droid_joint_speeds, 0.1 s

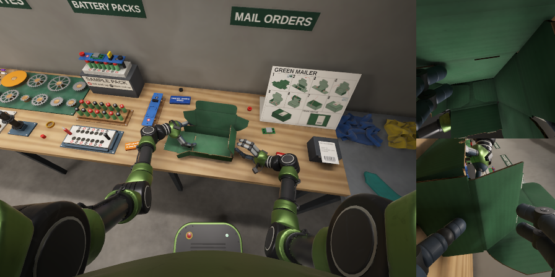R joints 22 -3 79 56 -77 -96, 504 -150 82, 49 87 8, -1 -9 100, 55, tips 0 -31 146, 12 42 147, -12 42 147. L joints 7 16 55 84 -56 135, 595 72 36, -2 -84 -54, 96 -18 23, 81, tips 0 51 145, 12 -50 145, -12 -44 147. Torso joints 749. Base. Head 0 60. Camera 96 -1 878, 50 0 -87, 0 -100 0

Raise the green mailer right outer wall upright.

[0.00, 0.00, 0.00, 0.00, 0.00, 0.00, 0.63, 0.000, 0.031, -0.007, 0.000, 0.000, 0.000, 0.000, 0.000, 0.000, 0.00, 0.00, 0.00, 0.00, 0.00, 0.00, 0.39, 0.000, 0.000, 0.000, 0.000, 0.000, 0.000, 0.000, 0.000, 0.000, 0.000, 0.000, 0.000, 0.00, 0.00, 0.00]
